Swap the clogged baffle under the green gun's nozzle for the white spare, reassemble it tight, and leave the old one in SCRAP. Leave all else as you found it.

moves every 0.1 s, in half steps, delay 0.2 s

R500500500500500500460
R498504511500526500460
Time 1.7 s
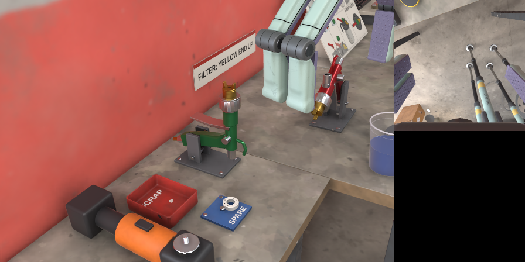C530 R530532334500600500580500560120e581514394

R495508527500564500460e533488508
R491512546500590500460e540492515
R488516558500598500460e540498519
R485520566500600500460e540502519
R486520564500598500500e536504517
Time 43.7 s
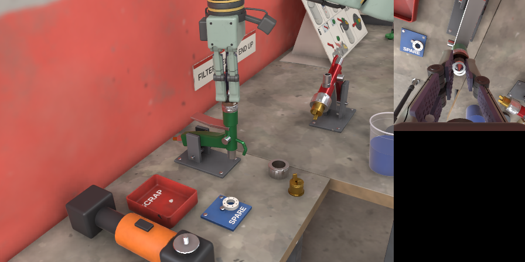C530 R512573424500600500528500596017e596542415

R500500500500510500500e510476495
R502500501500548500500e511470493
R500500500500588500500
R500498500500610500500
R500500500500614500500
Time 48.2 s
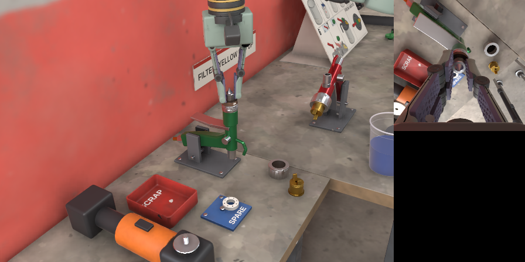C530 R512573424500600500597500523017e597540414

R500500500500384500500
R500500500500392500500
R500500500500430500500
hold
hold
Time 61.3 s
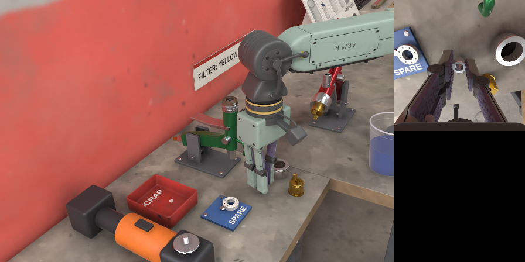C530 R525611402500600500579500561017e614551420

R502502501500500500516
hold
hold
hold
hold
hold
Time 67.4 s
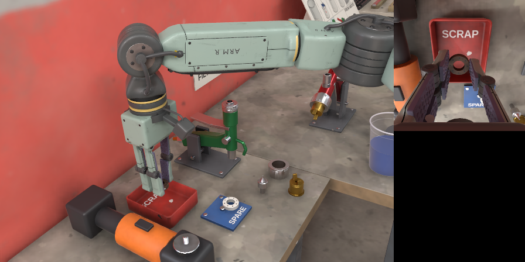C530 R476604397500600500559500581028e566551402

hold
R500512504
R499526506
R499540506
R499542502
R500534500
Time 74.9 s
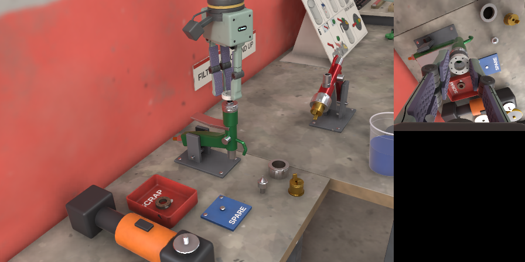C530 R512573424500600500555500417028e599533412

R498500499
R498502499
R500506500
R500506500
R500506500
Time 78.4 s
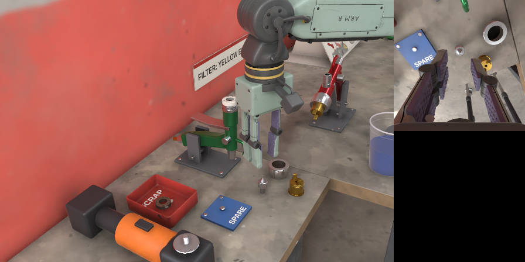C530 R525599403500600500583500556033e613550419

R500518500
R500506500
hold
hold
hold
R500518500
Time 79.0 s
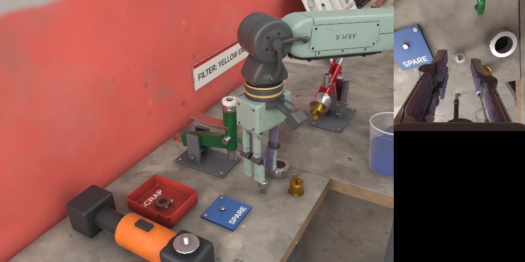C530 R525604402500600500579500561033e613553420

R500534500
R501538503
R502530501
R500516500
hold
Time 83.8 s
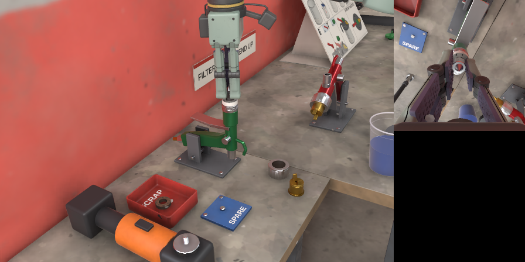C530 R512572424500600500520500598017e597539414

R500504500
hold
hold
R500502500502546501500
R500502500502592501500
R500502500500612500500
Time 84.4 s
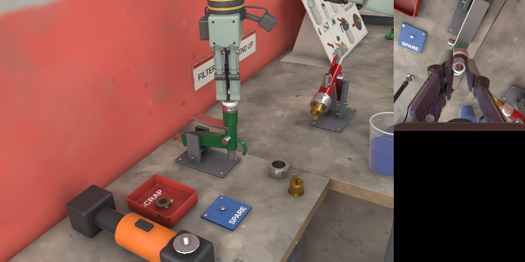C530 R512573424500600500532500595017e597539414

R502500501500616500500
R502502501500616500500
R502502501500616500500
R500502500500616500500
R500502500500616500500
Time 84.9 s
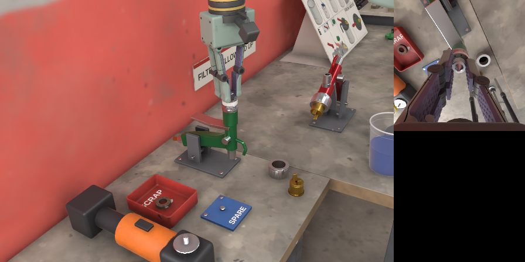C530 R512573424500600500598500522017e599535413

R500502500500618500500
R500502500500616500500e506474490
R500502500499614502500
R500502500500614500500
R500502500500616500500e501496498
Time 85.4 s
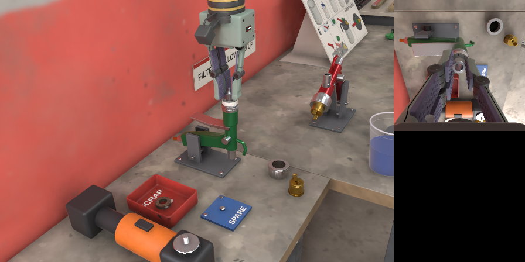C530 R512573424500600500568500427017e600529411

R500502500500616500500
R500502500500616500500e501498498
R500502500500618500500e501506503
R500502500500614500500
R500502500500614500500e500502500
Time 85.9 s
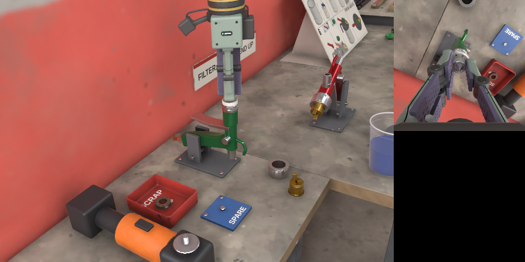C530 R512573424500600500470500405017e600528410

R500502500500616500500e499506502
R500502500500616500500
R500502500500616500500e501504503
R500502500500614500500
R500502500499614502500e500500500
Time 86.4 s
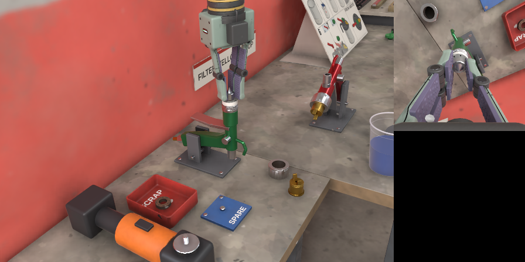C530 R512573424500600500402500478017e599528410

R500502500500618500500e499506502
R500502500500618500500
R500502500500614500500
R500502500500614500500
R500502500500608500500
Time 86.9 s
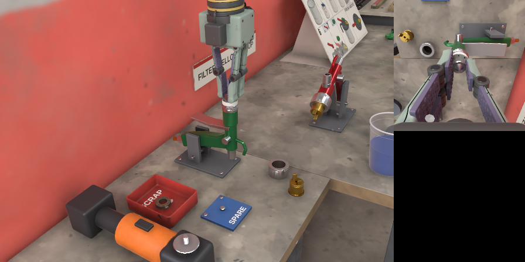C530 R512573424500600500431500573017e599526409

R500502500500570500500
hold
R500500500500504500500
hold
R500502500500500500510
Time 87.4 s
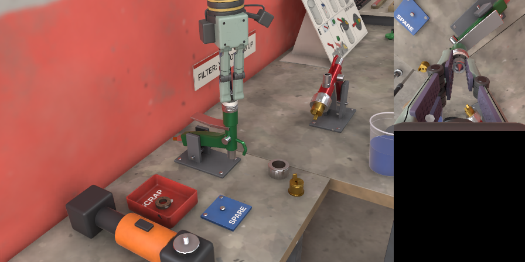C530 R512573424500600500477500597017e600523408

hold
R500500500500490500500
R500498500500452500500
R500498500500412500500
R500500500500390500500e500530516
R500500500500386500500
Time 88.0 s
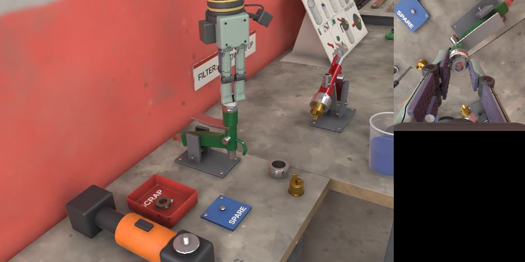C530 R512573424500600500456500590027e600525409

R500502500500384500500
R500502500500386500500
R498500499500386500500
R500500500500386500500
R500500500500386500500
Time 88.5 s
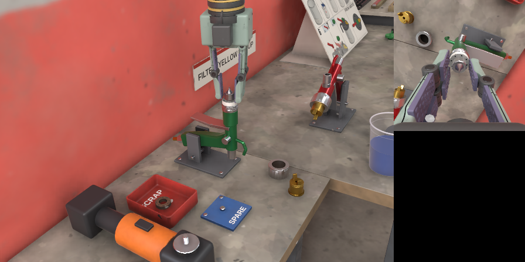C530 R512573424500600500400500508027e599532412

R500500500500386500500
R500500500500386500500
R501500498500386500500
R500500500500386500500
R500500500500386500500
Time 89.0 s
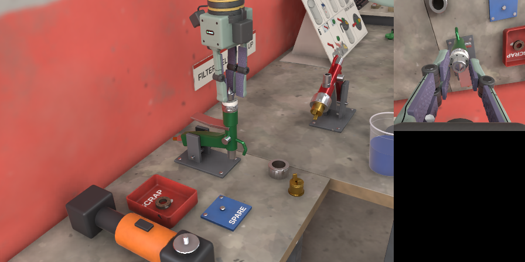C530 R512573424500600500443500418027e598536413

R500500500500386500500
R500500500500386500500e501498498
R500500500500386500500
R502500501500386500500
R500502500500382500500
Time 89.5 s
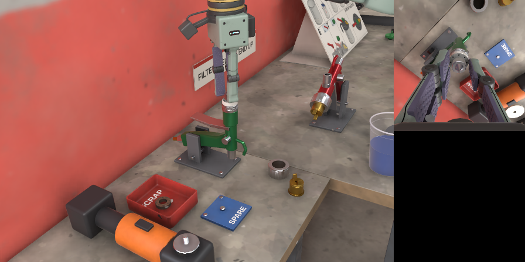C530 R512573424500600500541500409027e598538414

R500500500502384501500e504488498
R500500500502384501500
R502498501500394500485
R500502500498428499500
R500500500500478500500
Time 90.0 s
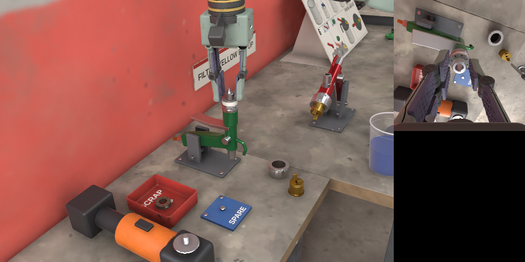C530 R512573424500600500600500490027e598539414

R500500500500540500500
R500498500500588500500
R500498500500612500500
R500498500500616500492
R500498500500616500500
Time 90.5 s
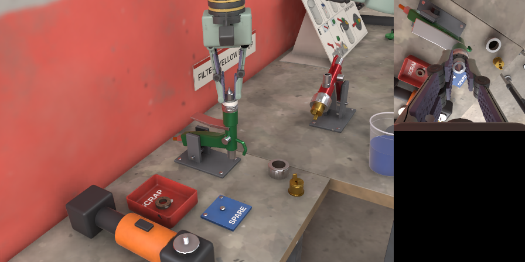C530 R512573424500600500596500470018e598537414

R500498500500614500500
R500498500500616500500
R500498500500616500500
R500498500500616500500
R500498500500616500500
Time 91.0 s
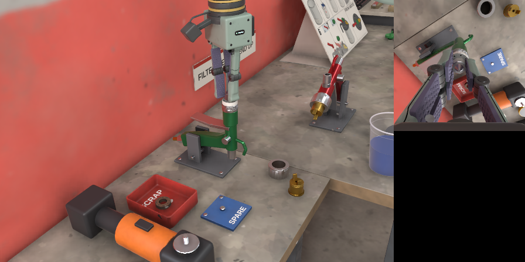C530 R512573424500600500512500401017e599532412

R500498500500616500500
R500498500500618500500e501486494
R500498500500616500500e499496497
R500498500500616500500
R500498500500614500500e497502501
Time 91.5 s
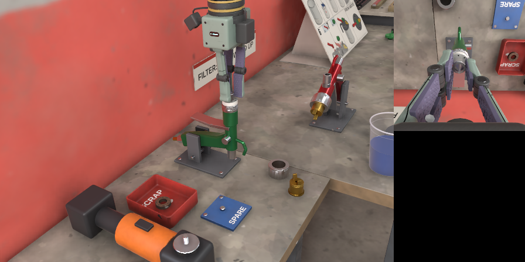C530 R512573424500600500426500432017e600528410

R500498500499616502500
R500498500499614502500e503496499
R500498500500614500500e499504502
R500498500500616500500
R500498500500616500500
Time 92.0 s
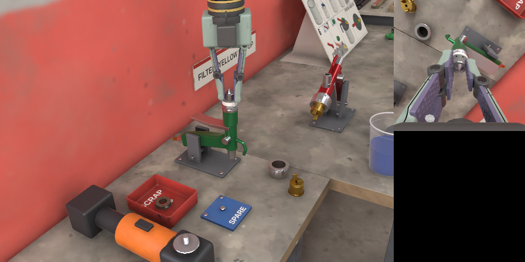C530 R512573424500600500408500539017e600528410

R500498500500614500500
R500498500500608500500
R500498500500570500500
hold
hold
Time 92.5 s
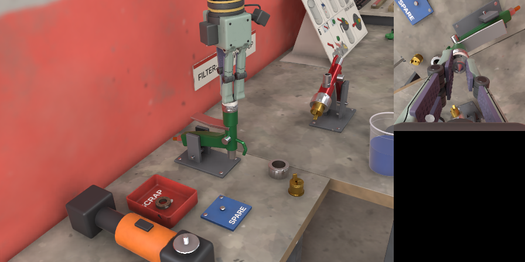C530 R512573424500600500472500596017e600523408

hold
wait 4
R500496500500500500510
R500496500500492500500
R500498500500454500500
R500502500500412500500
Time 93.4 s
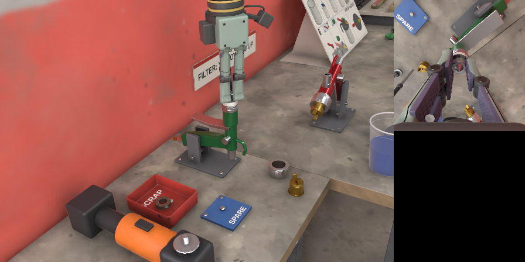C530 R512573424500600500476500597021e600523408

R500502500500390500500
R500500500500386500500
R500500500500386500500
R500500500500386500500
R501502498500386500500e495528511
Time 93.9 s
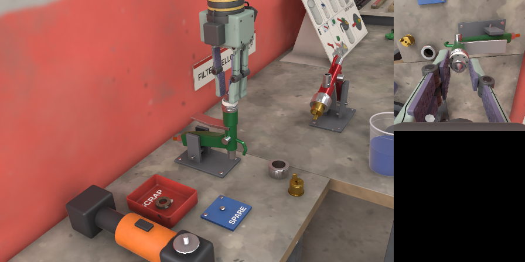C530 R512573424500600500412500547027e600529410

R498500499500384500500
R500500500500386500500
R500500500500384500500
R502500501500386500500
R500500500500384500500
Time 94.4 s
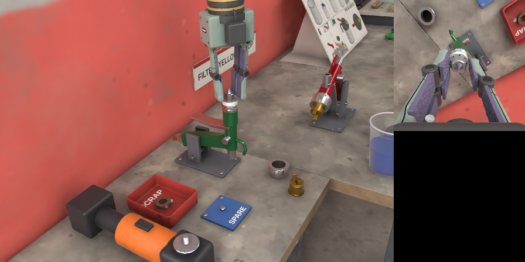C530 R512573424500600500414500449027e599535413

R500500500502386501500
R501500498502384501500
R500500500500384500500
R500502500501384498500e498498499
R500500500501384498500
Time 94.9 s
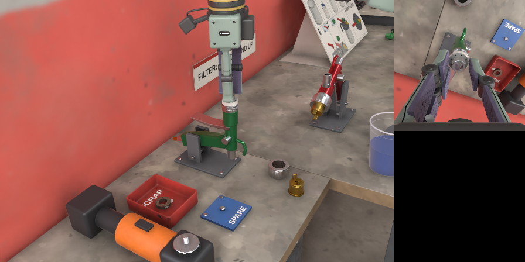C530 R512573424499600500501500400027e598539414

R502498501500384500500
R500500500500384500500
R500502500500384500500e504490498
R500500500500386500500
R502498501500390500485
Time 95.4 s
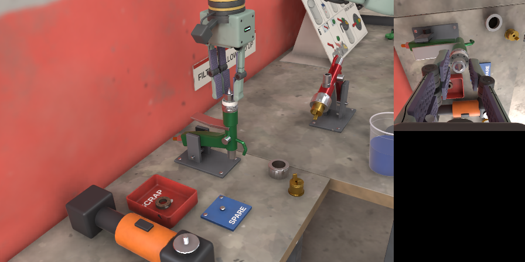C530 R512573424500600500591500460027e598539414

R500502500500430500500
R500502500500478500500
R500500500500540500500
R500498500500588500500
R500498500500612500500
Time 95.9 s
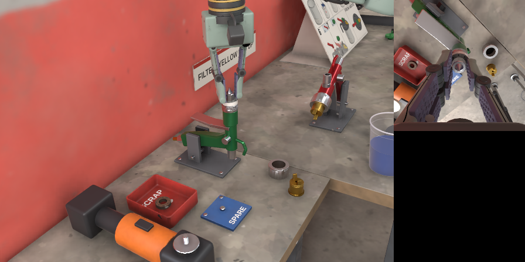C530 R512573424500600500600500507018e598539414

R500498500500614500492
R500498500500616500500
R500498500500616500500
R500498500500618500500
R500498500500614500500e504474490
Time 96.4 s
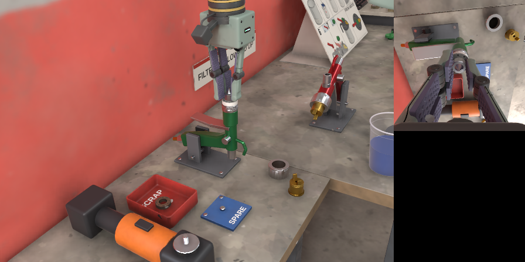C530 R512573424500600500559500420017e599534413

R500498500500614500500
R500498500500614500500
R500498500500616500500
R500498500500618500500e500490496
R500498500500618500500e498498499
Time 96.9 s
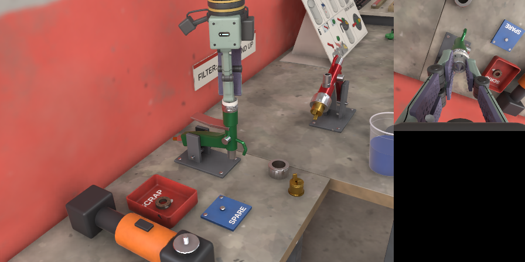C530 R512573424500600500461500408017e600528410

R500498500500616500500
R500498500500614500500e497502501
R500498500500614500500
R500498500499616502500e500498500
R500498500500618500500e502504501
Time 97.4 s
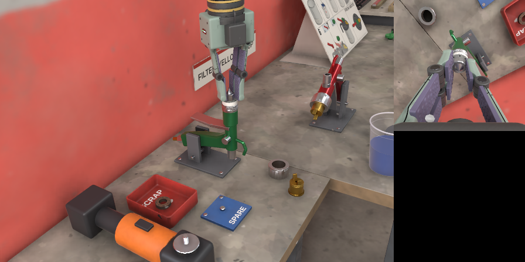C530 R512573424500600500401500487017e599528410

R500498500500616500500
R500498500500614500500
R500498500500616500500
R500498500500608500500
R500498500500568500500
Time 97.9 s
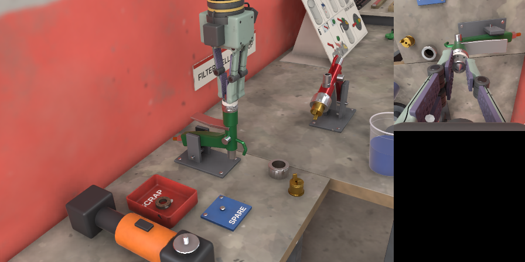C530 R512573424500600500449500586017e600525409

R500498500500526500500
hold
hold
R500498500500498500510
R500498500500490500500
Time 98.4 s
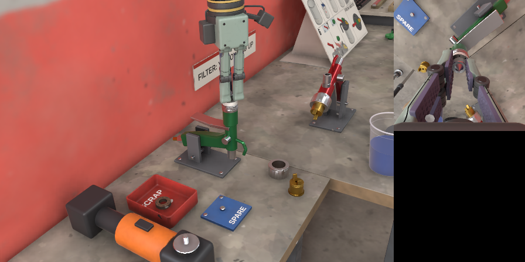C530 R512573424500600500477500597017e600523408

R500498500500456500500
R500502500500420500500
R500502500500400500500
R500500500500396500500
R500500500500394500500e497528512
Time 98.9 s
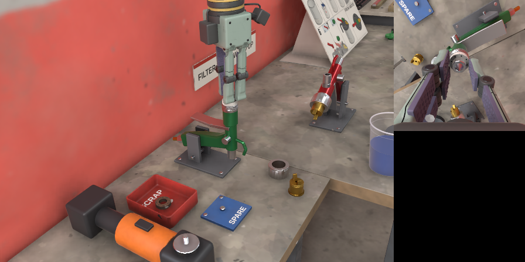C530 R512573424500600500441500581027e600526409

R500500500500392500500
R500502500500394500500
R498500499500392500500
R501500498500392500500
R500500500500392500500
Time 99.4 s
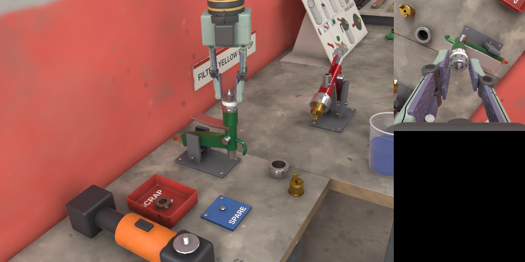C530 R512573424500600500400500498027e599532412

R500500500500394500500
R500500500500394500500
R500500500500394500500
R500500500502394501500
R500500500500392500500
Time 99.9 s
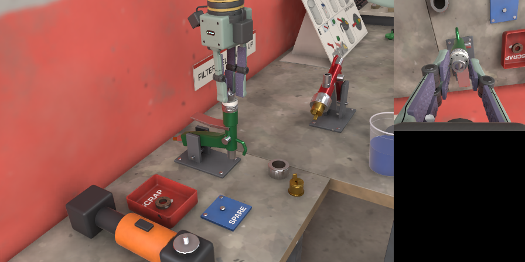C530 R512573424500600500444500417027e598536413

R502500501500394500500
R500502500500392500500e500498500
R501500498500392500500
R501498498500394500500
R500500500500392500500
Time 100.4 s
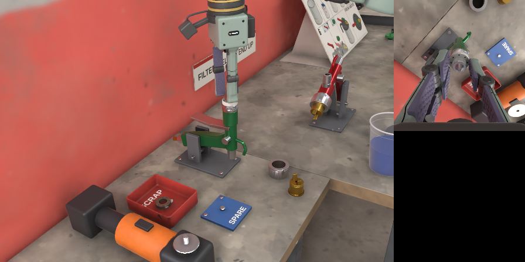C530 R512573424500600500538500407027e598538414

R499500502500394500500e500502500
R500500500500394500500e505486496
R502500501500392500500
R502500501500400500473
R499502502500434500500
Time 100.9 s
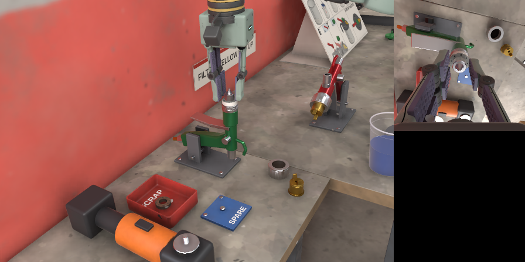C530 R512573424500600500598500478027e598538414

R500500500500472500500
hold
hold
hold
hold
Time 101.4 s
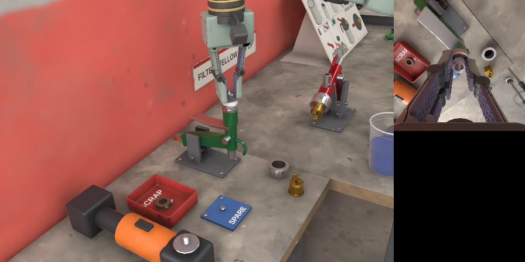C530 R512573424500600500598500518018e597539414

R500500500500542500500
R500500500500586500500
R500500500500606500500
R500500500500608500500
R500500500500606500500
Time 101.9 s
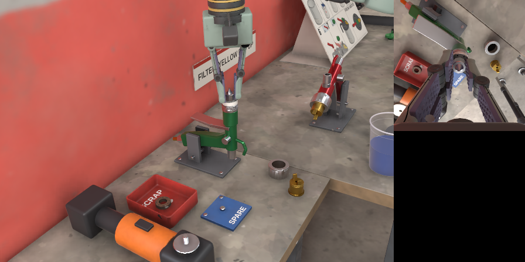C530 R512573424500600500598500479017e598537414

R500500500500606500500
R500500500500606500500
R498500499500606500500
R498500499500608500500
R500500500500606500500
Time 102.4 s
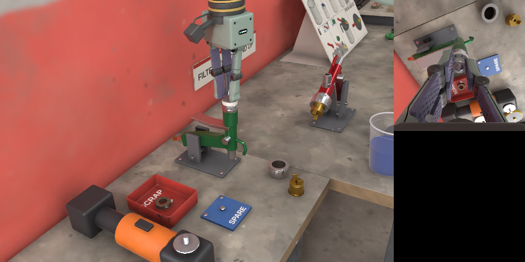C530 R512573424500600500538500408017e599533412

R500500500500608500500
R500500500500610500500
R500500500500606500500e498490496
R500500500500606500500e500500500
R500500500500606500500
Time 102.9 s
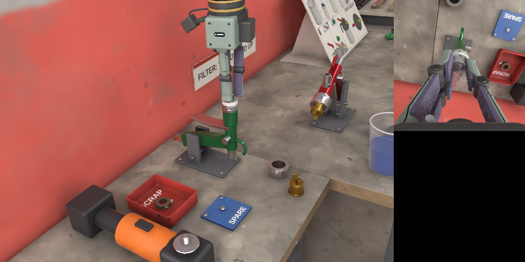C530 R512573424500600500445500417017e600529410

R499500502500606500500e498498499
R499500502500606500500e499504502
R500500500500608500500
R500500500500608500500e501498498
R500500500500604500500e499506502
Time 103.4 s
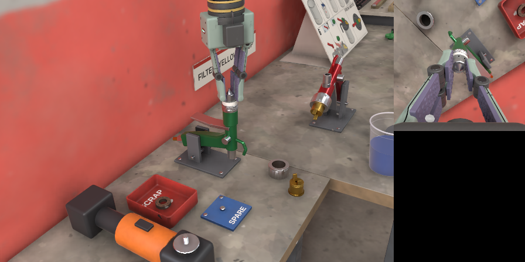C530 R512573424500600500400500507017e600528410

R500500500500594500500
R500500500499584502500
R500500500499578502500
R500500500500574500500
R500500500500574500500
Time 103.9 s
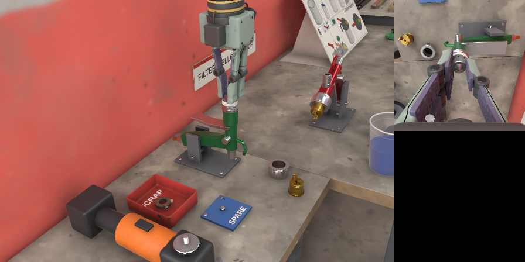C530 R512573424499600500431500572017e600527410

R500500500500570500500
R500500500498548499500
hold
R500500500500504500500
hold
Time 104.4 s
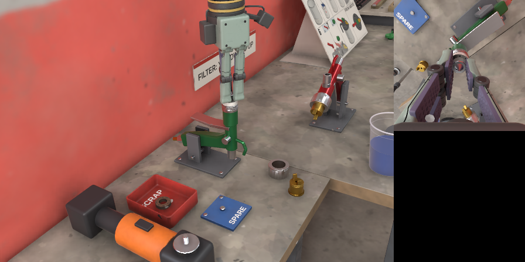C530 R512573424500600500477500597017e600524408

R500500500500500500516
hold
hold
hold
hold
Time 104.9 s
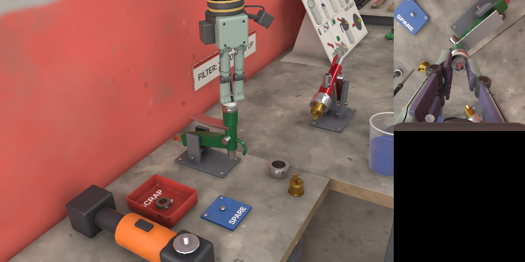C530 R512573424500600500477500597031e600524408

hold
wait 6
R500482500
R501464498500496500500
R507450493500472500500e503500499
R517452487500444500509e510514511
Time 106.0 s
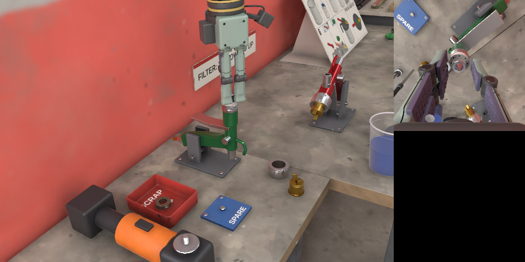C530 R512571424500600500477500597033e599522407

R537472474500424500500e535516516
R559494457500414500500
R574512444500412500500
R582526438500410500500
R576546441498412499500
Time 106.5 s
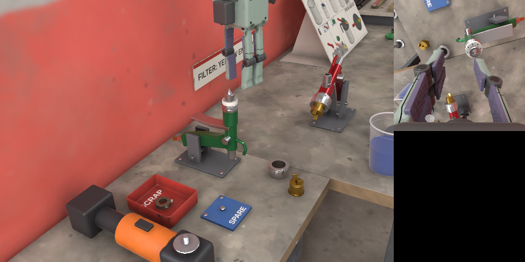C530 R521564417500600500426499568042e611525411

R567564447499412497500e562558526
R553582460499412497500
R540598468498410499500
R523602481498410499500e524556515
R510600492498414499500e515542509
